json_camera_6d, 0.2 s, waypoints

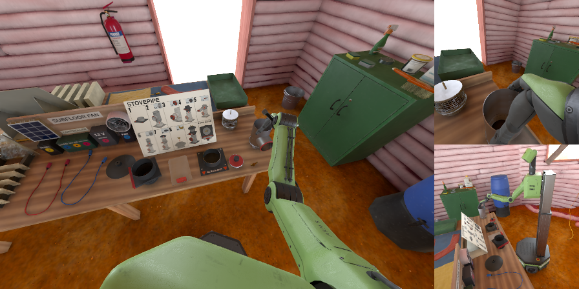R 245 -98 777, -36 33 88, 61 -63 48, 96, tips 15 -14 122, 22 109 123, 4 104 125, -12 105 121. Base. Head 17 52. Camera 709, 0 -61 -79
{"arm": {"position": [0.245, -0.098, 0.777], "rotation": [-0.708, -0.705, -0.025, 0.609, -0.629, 0.483], "gripper": 0.096, "thumb": [0.015, -0.014, 0.122], "index": [0.022, 0.109, 0.123], "middle": [0.004, 0.104, 0.125], "ring": [-0.012, 0.105, 0.121]}, "base": [0.000, 0.000, 0.000], "head": [0.296, 0.914]}

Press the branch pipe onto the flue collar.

{"arm": {"position": [0.245, -0.097, 0.777], "rotation": [-0.708, -0.706, -0.023, 0.610, -0.628, 0.484], "gripper": 0.096, "thumb": [0.015, -0.016, 0.120], "index": [0.021, 0.108, 0.122], "middle": [0.004, 0.100, 0.125], "ring": [-0.012, 0.099, 0.121]}, "base": [0.000, 0.000, 0.000], "head": [0.296, 0.914]}
